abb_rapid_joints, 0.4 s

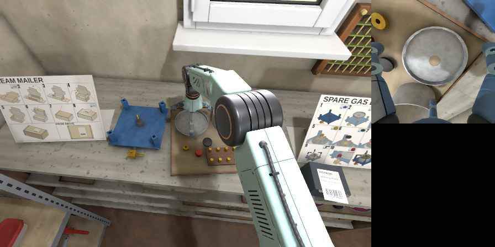R joints -34 61 54 -4 61 18, 541 381 882, -1 0 -100, 95 31 -1, 142, tips 0 -100 134, 87 50 135, -86 50 135. Torso joints 302. Base. Camera 40 235 1545, 56 20 -81, 33 -94 0
MoveAbsJ [-34.4,60.6,54.0,-3.6,60.9,18.1], vmax, fine, tool0;
g_MoveTo 142.1;
Set_thumb [0.0,-100.2,134.3];
Set_index [86.6,50.0,135.2];
Set_middle [-86.5,49.8,134.8];
Set_torso [301.9];
Set_base [0.0,0.0,0.0];

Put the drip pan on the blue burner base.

MoveAbsJ [-34.3,61.1,54.3,-3.6,59.8,18.4], vmax, fine, tool0;
Set_thumb [0.0,-100.1,134.4];
Set_index [86.9,50.1,135.0];
Set_middle [-86.9,50.2,134.5];
Set_base [0.2,0.0,0.0];
